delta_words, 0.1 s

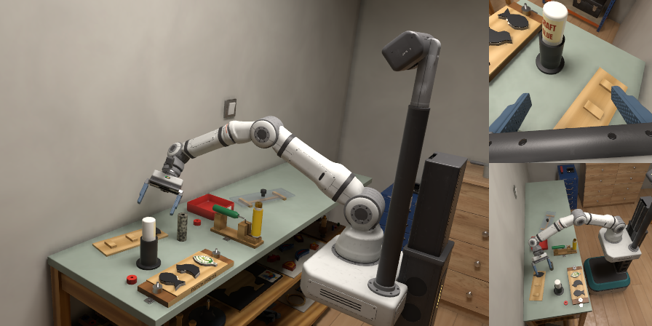R -263 623 1434, -24 67 -70, -96 -26 9, 110. Base. Camera 1564, 2 29 96, 100 -8 0

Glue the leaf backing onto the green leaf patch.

R left 14 down 32 away 35 tipnear 10 cw 18 tipright 6 B500500500
